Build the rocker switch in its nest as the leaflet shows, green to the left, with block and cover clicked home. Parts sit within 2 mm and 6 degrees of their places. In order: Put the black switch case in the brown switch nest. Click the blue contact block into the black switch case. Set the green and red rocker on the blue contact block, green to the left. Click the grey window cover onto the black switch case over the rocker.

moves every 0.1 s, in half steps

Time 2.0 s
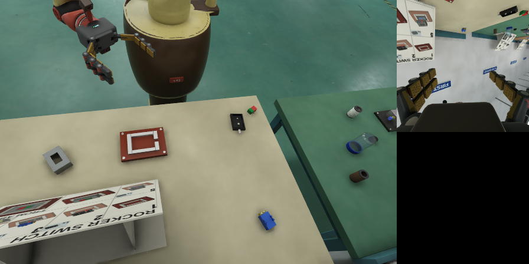C558 R471602360576507435565502576132e435494417

R501496504500500500460
R508504499498498507460
R517516489497496514460
R535534479493492528500
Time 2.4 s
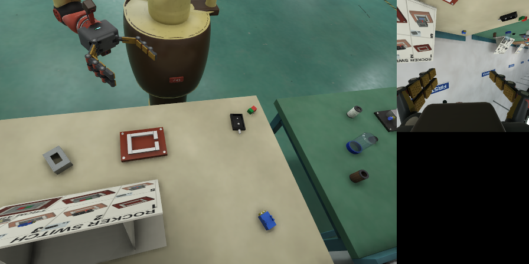C558 R473604358577511437563507577131e436494416

R552550468490488542500
R564560466486484554460
R569562468483478559460
R570560476482474562460
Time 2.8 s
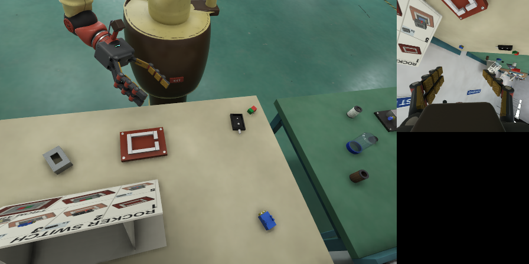C558 R486617351577532445544536582100e446493410

R572558482480470561465
R576556491479466559500
R578552497479462559500
R579546505476458558500
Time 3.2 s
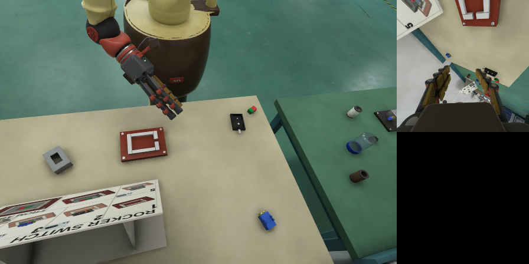C558 R502629349571555457503559581070e462491406

R581542513474454556500
R584536520472450553500
R587528528474446550500
R588522536474442546500
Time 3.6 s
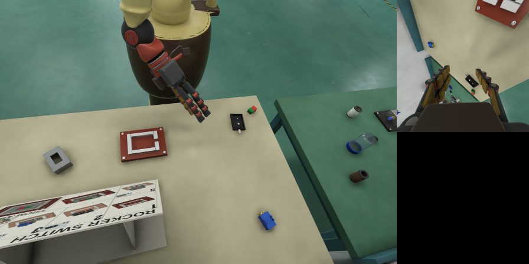C558 R519637353561573469454565561070e479488409

R586516543473440542500
R586512549473438537500
R586504556472436534500
R588502555476436528500
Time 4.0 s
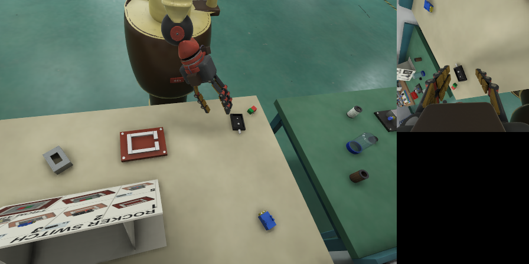C558 R537639363552583479419556520070e492486418

R588500553486440524500
R582502538497450522500
R570504523511462524500
R554510508519476527500
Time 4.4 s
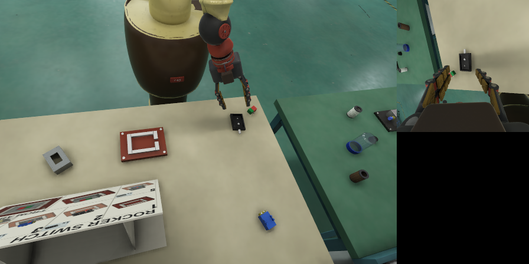C558 R552640370543590492410543493070e504483416

R537512497522490530500e570496440
R528514494518498532500
R523514494510500534500
R523520494502500535500
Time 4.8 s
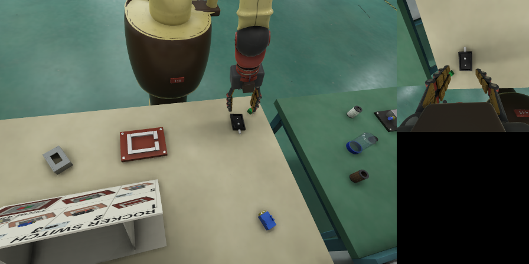C558 R560644368518598505402519492070e518482406

R524524491495500534500
R521526492491502529500
R511524494492502518500
R501518497495502508500
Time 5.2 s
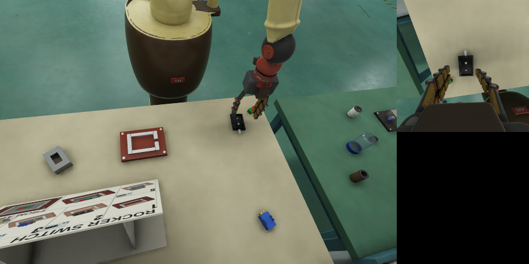C558 R564650366501600501400501492070e531486403

R496508499
R496500501498500501500
hold
hold
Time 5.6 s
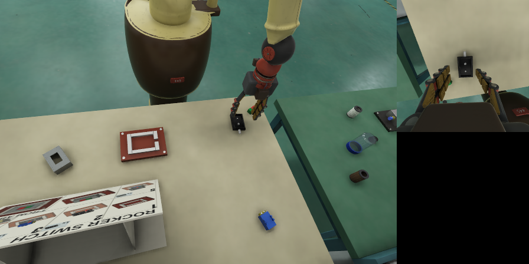C558 R564651366500600500400500493070e532487402

hold
hold
R496496501
R494494502
hold
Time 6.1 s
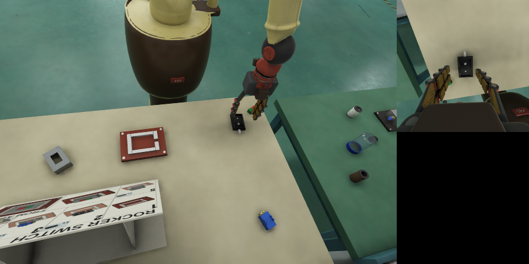C558 R564650366500600500400500493070e532487403

R495494504
hold
hold
R498500501
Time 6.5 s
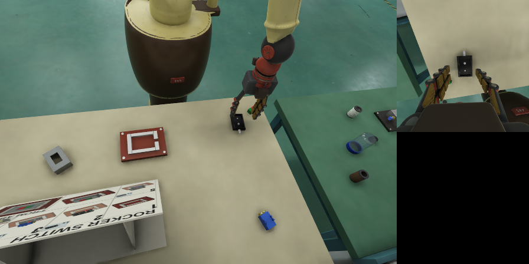C558 R563650367500600500400500493070e532487403

R496512499
R491526499500498500490
R489540500
R489542498
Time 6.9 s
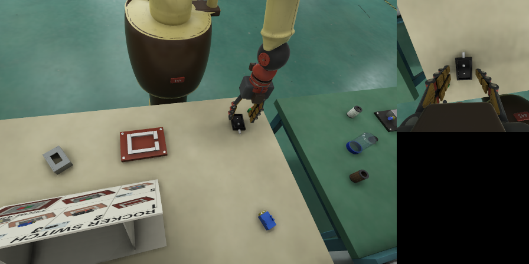C558 R562655366500600500400500492070e534490400

R491534499
R494518500
R496504501500500500500
R497498503500500500470
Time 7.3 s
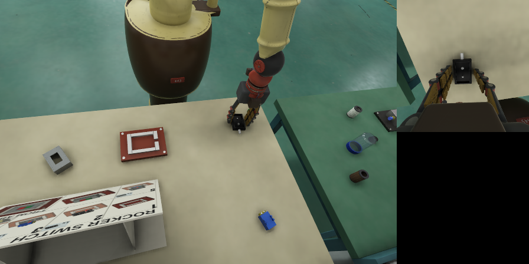C558 R561661366500600500400500492059e536494397

hold
hold
hold
hold
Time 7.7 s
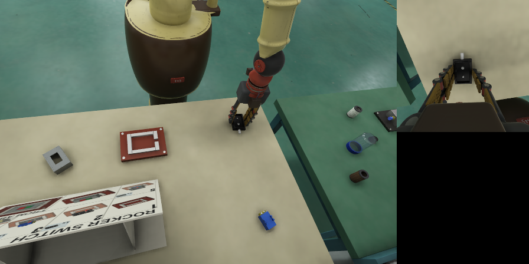C558 R561661366500600500400500492049e536494397

hold
R496496501
R496486501
R494472500500498500500
R479450495500486500500
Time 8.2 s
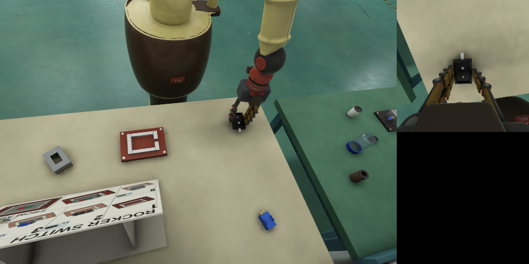C558 R561657366500600500400500490049e534492398

R455436487500472500500
R420446474500460500500
R391472463500450500500
R379492459501440502500
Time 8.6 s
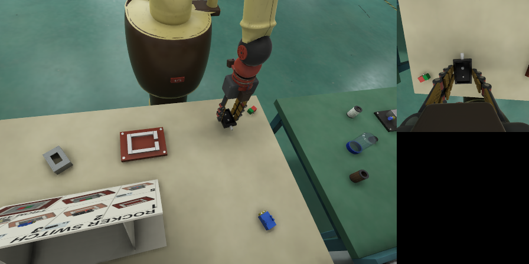C558 R544649360501600500408501461049e522485399

R380498459501434502500
R386498463499430503500
R387498465499428503500
R390498466497426503500
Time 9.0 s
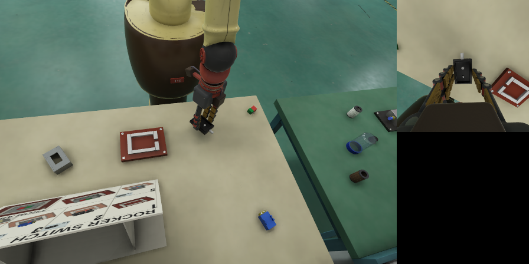C558 R521649352501600501437501422049e508484394

R389498464499426503500
R389498464499428503500
R386498463499430503500
R382500462499432503500
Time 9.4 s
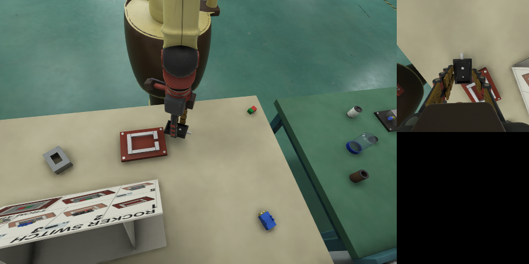C558 R499649344501600501483501401049e495485390

R379500461499436503500
R386502461499446503500
R398506465499460503500
R428516477499474503500
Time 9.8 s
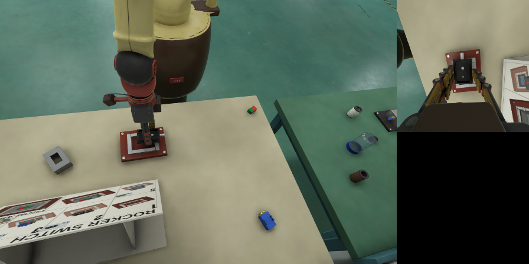C558 R479650337501600501515501401049e482488387

R459520487499484503500
R485514495
hold
R501496502
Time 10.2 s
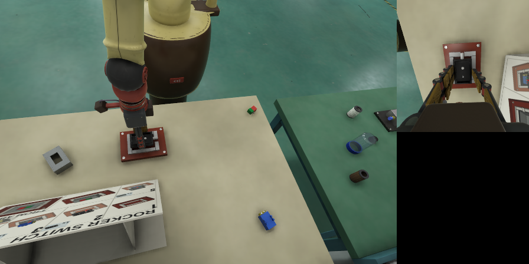C558 R474653335500600500522500402049e479490384

hold
hold
hold
R503498501
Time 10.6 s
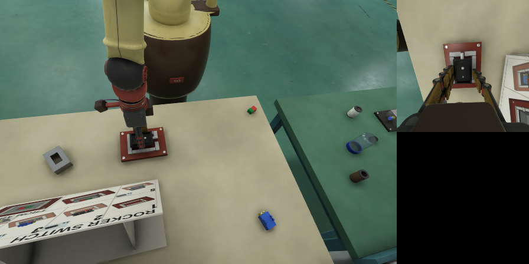C558 R474653335500600500522500402049e479490384

R505498502
hold
R503496503
hold
hold
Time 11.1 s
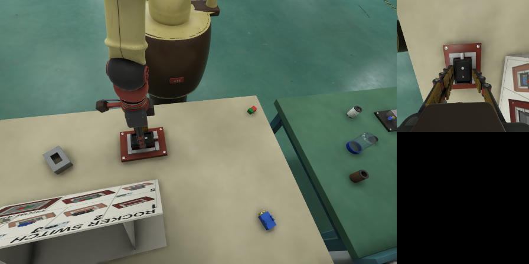C558 R474653335500600500522500402049e479490384

hold
R503498501500498500500
R504500499
R504504499
R502506499
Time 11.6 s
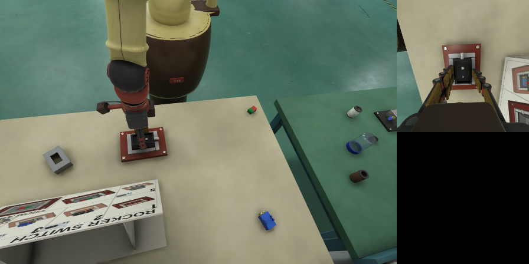C558 R475654335500600501523501403049e479491383

R501508502
R501508504
R499508504
R501508502
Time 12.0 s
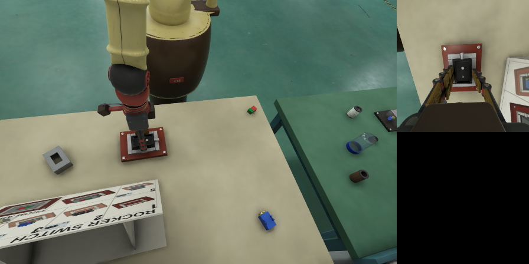C558 R475656335500600501523501403049e479492382

R501506502
R501504502
R501500502498500501500
R501496502
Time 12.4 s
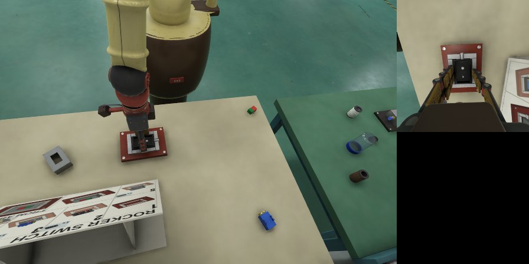C558 R475657335500600500523500403049e479493381

hold
hold
R501496502500500500500
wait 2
R501498502500500500515
R501498502500500500511
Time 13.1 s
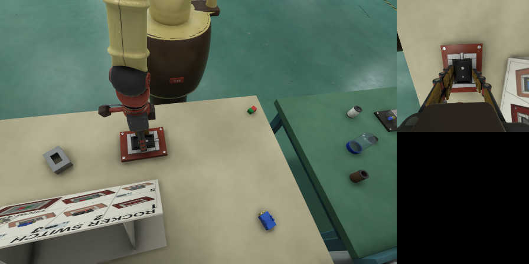C558 R475657335500600500523501403049e479493381

hold
hold
hold
hold
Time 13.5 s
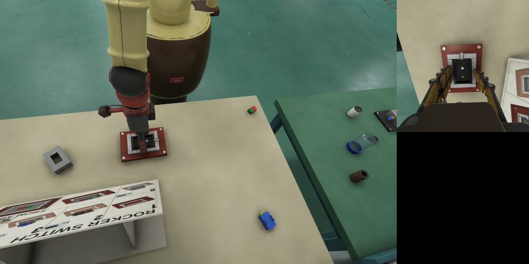C558 R475657335500600500523501403060e479493381

R501492502
R501482502
R506466500499502503500
R527442486494506513500
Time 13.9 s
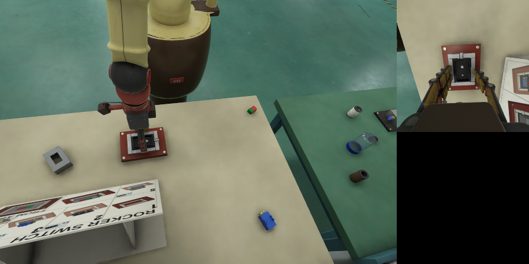C558 R476653334498600500522500402060e480491383

R551430471489512521490
R573442456481516528500
R581466453474516527500
R580486451468516522500
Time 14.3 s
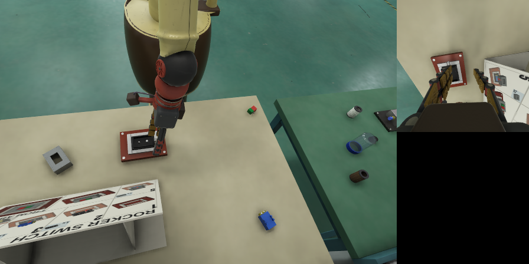C558 R488644327482598489514492401059e494486389

R574492452461518516500
R571494455456520508500
R570494457452518498500
R572496457452518490500
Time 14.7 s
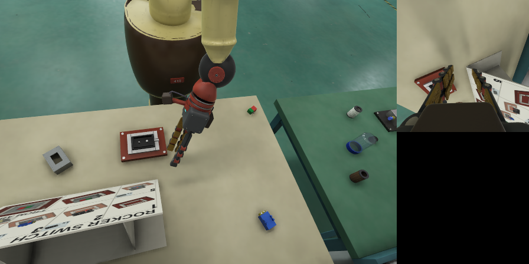C558 R505643316472588462501461408050e506491395

R576496453453520483500
R585496448454524474500
R592496443460526466500
R600498440473532461500
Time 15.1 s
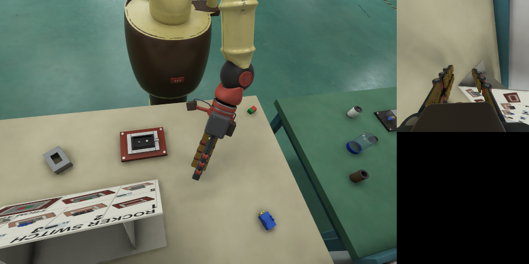C558 R523643305478579442477438425050e511502401

R603496437489536464500
R594498442506536470500
R581498449517534477500
R573498456524534478500
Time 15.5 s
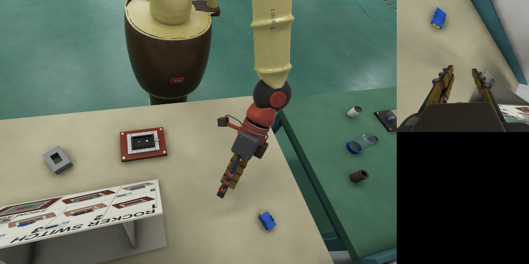C558 R542643293479585452448449432050e521506391

R574496458528534479500
R575498460531532480500
R577498459533530479500
R579502459532528478500
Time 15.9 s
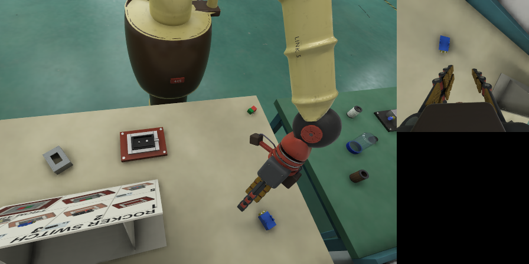C558 R558643285483596476427471438050e528512378

R582504455532528476500
R580518456529526474500
R572534459523524477500
R548542469517518483500
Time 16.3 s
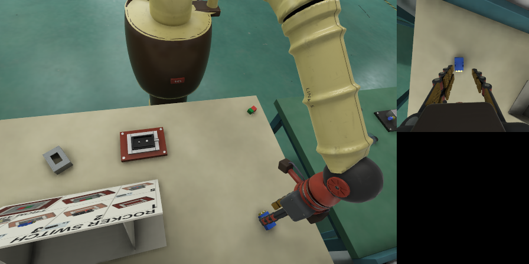C558 R573647277494600496415493447050e533531365

R522540485509512488500
R503526497502506493500
Re497546492
Re501542496
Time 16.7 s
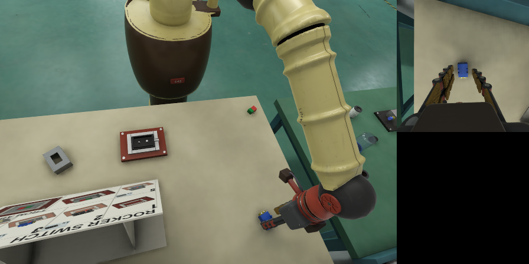C558 R576653275499600500412499452050e533539361

R496496501e502540495
Re502540493
Re502538493
hold
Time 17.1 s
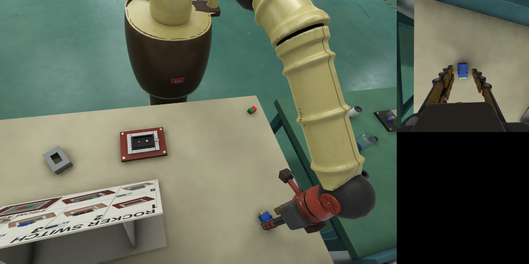C558 R576653275499600500412499452050e533540361

R497498503
R497504503
R497512503500500500490
R497520503
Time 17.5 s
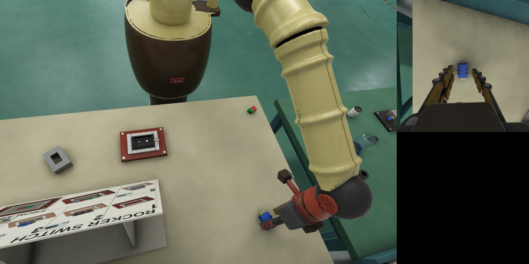C558 R576656275499600500412499452050e533541361

R499522504
R499516504
R498508505499500498471
Re501536496
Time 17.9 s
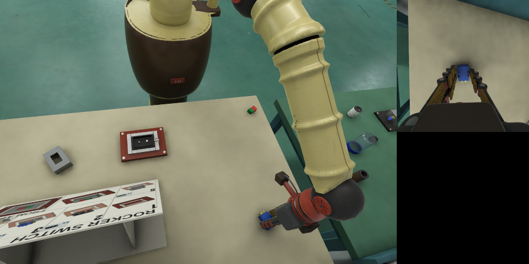C558 R576659275499600500412499452032e534543361

hold
R498494501500500500500
hold
hold
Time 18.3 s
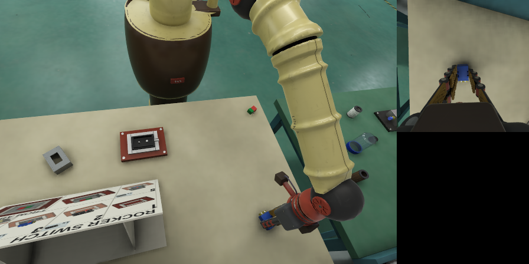C558 R577659275499600500412499452029e534544361

R497494503
R497484503
R493468505500502500500
R483444511500508500500
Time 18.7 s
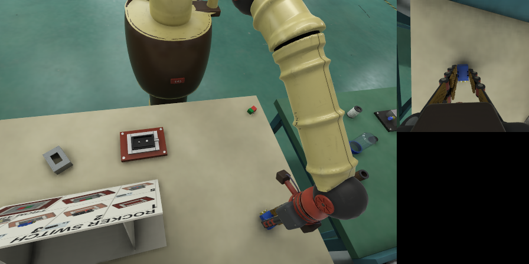C558 R576656275499600500412499453029e533542361

R465432521500516500500
R434440541500528500500
R404464558502538499500
R386486567502546499500
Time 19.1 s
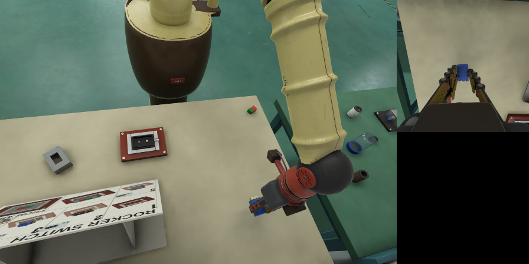C558 R565647282500600499405499469029e526525367

R386492567502550499500
R388498567503554501500
R392498565503556501500
R392498565503558501500
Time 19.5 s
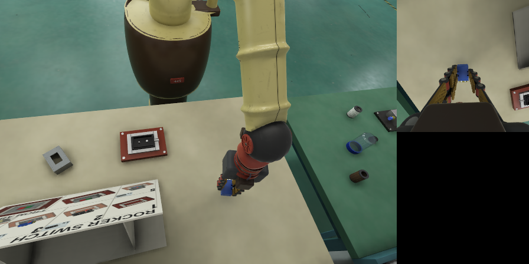C558 R540646297500600500401500511029e515511374

R392496565501560502500
R392496565501560502500
R392496565501560502500
R394496564503562501500
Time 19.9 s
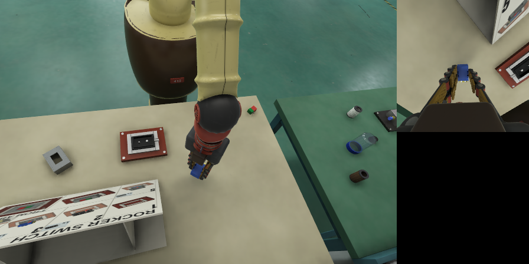C558 R518646310500600500414500551029e504502381

R394498564503562501500
R393498563501560502500
R392498565501560502500
R392496565501558502500
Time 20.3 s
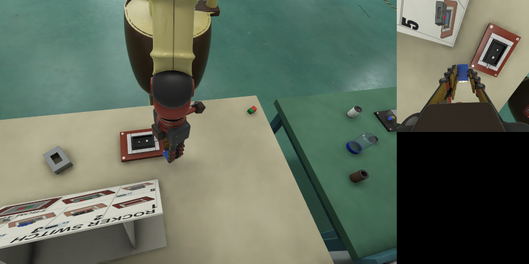C558 R496646322500600500443500582029e493496388

R394498566501556502500
R402500559501550502500
R416506550501540502500
R444514533501528502500
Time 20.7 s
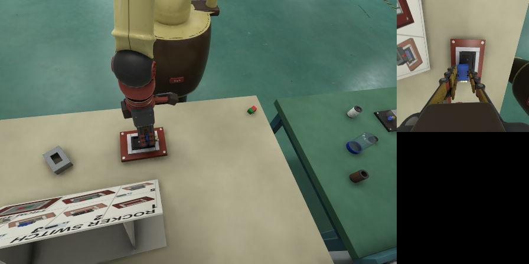C558 R478647334500600500473500596029e483493394

R469518520501516502500
R488512509
hold
R501496502500500500500
